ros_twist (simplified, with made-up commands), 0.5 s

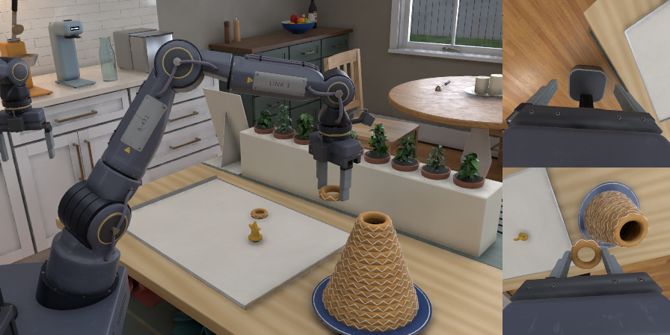R 124 -697 260, 0 0 -100, -87 -50 0, 58. L 443 49 275, 0 0 -100, 0 -100 0, 110. Base. Camera -877 -462 728, 93 -5 -37, -8 -100 -4

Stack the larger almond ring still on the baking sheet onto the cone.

right_twist: {linear: {x: -0.115, y: -0.118, z: 0.003}, angular: {x: 0.00, y: 0.00, z: 0.00}}
right_gripper: {position: 0.049}
left_twist: {linear: {x: 0.000, y: 0.000, z: 0.000}, angular: {x: 0.00, y: 0.00, z: 0.00}}
left_gripper: {position: 0.110}
cmd_vel: {linear: {x: 0.000, y: 0.000}, angular: {z: 0.000}}
